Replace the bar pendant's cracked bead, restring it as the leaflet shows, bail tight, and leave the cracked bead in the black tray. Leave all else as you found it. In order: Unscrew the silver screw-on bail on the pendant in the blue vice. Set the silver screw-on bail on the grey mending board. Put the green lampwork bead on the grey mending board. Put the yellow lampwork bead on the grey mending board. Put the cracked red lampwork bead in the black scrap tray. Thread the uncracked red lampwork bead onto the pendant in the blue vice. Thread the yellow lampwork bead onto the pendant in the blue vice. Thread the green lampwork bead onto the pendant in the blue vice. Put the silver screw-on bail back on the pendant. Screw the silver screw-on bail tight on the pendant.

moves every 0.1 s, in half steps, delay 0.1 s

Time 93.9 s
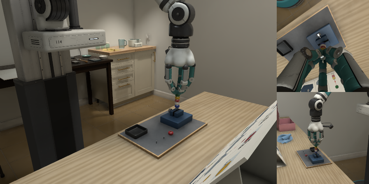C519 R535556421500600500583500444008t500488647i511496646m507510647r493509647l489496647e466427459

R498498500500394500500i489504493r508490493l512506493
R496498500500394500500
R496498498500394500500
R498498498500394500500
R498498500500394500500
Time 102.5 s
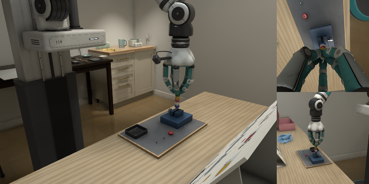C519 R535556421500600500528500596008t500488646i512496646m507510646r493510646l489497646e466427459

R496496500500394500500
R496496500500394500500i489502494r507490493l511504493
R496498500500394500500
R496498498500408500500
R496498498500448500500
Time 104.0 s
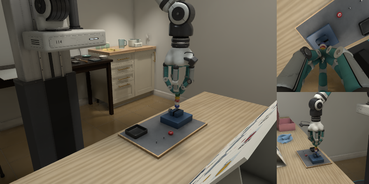C519 R535556421500600500425500566008t500488647i512496646m507510646r493510646l489496646e466427459

R496496500500512500500
R496496500500548500500t500499500i501500500m500500499r500500499l499500500
R498498500500586500500m501500499r499500499
R498498500500602500500t500496499i503499499m502503499r497503499l497499499
R498498500500604500500i504498500m503504500r497504500l496499500
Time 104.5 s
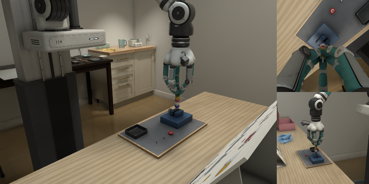C519 R535556421500600500453500588012t500486647i514496646m508511646r492512646l487496647e466427459

R496498500500606500500i503499500r498503500l497499500
R496498500500606500500m501502501
R496498498500606500500l499499500
R498498498500606500500
R498498500500606500500
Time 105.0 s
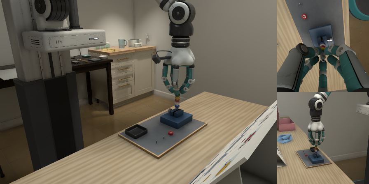C519 R535556421500600500548500588021t500482646i517495646m511515647r489515646l483495646e466427459

R498498500500604500500
R496498500500604500500
R496498500500606500500
R498498500500606500500
R498498500500606500500
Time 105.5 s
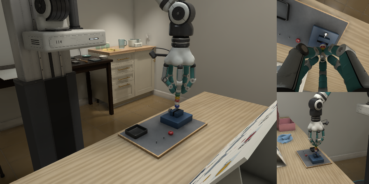C519 R535556421500600500600500508021t500482646i517495646m511515647r489515646l483494646e466427459

R498498498500604500500
R496498498500604500500
R496498500500606500500
R496498500500606500500
R498498500500606500500
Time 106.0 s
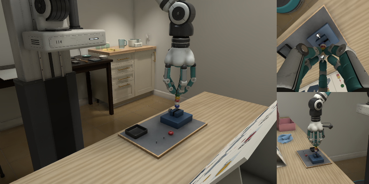C519 R535556421500600500562501421021t500482646i517495646m511515647r489515646l483494646e466427459

R498498500498606500500
R498498500498604500500
R496496500500604498500
R496496498500606498500
R498498498500606500500
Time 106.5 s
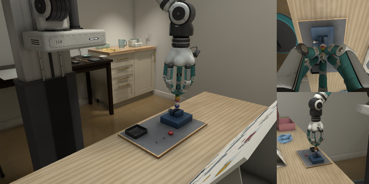C519 R535556421500600500468500405021t500482646i517495646m511515647r489515646l483494646e466427459

R498498500500606500500
R498498500500606500500
R498498500500604500500
R496498500500604500500
R496498500500606500500
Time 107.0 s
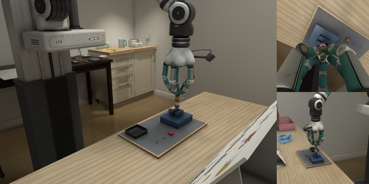C519 R535556421500600500403500475021t500482646i517495646m511515647r489515646l483494646e466427459

R498498498500578500500
R498498498498536500500
hold
hold
hold
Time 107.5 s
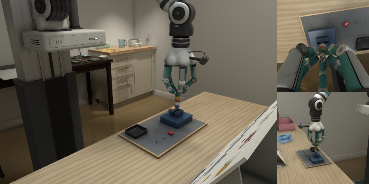C519 R535556421500600500405500530021t500482646i517495646m511515647r489515646l483494646e466427459

Rt500503500i498501500m498497500r502498500l503501500
R496498500500498498500t500504500i496501500m497496500r502497500l504501500
Rm497496500l504501500
R498498500500498500500t500504501i496501501m497495500r502496501l505501500
R498498500t500504501i496501501m497495500r502497501l505502500
R498498500502490500500t500501500i495502500m497495500r503496500l505502500
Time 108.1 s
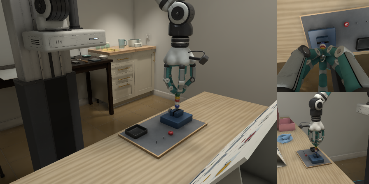C519 R535556421500600500404500529012t500486647i513496647m508511647r491512647l487496647e466427459

R496498500502454500500t500502499i498501499m498497499r502498499l502501499
R496500500500416500500t500506497i493502496m495493495r504494496l506502496
R498500500500398500500t500509495i489503493m493490492r507491493l511504493
R498498500500394500500t500511494i486504491m492488491r508490492l513505491
R498498500500394500500i487504492
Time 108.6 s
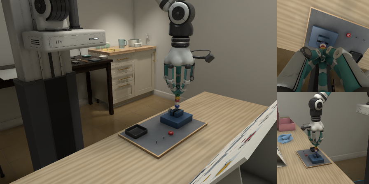C519 R535556421500600500403500476009t500488647i512496647m507510648r492510647l488496647e466427459

R496498500500394498500t500509495
R496496500502394500500l512504493
R498496500500394500500
R498498500500394500500
R496498500500394500500
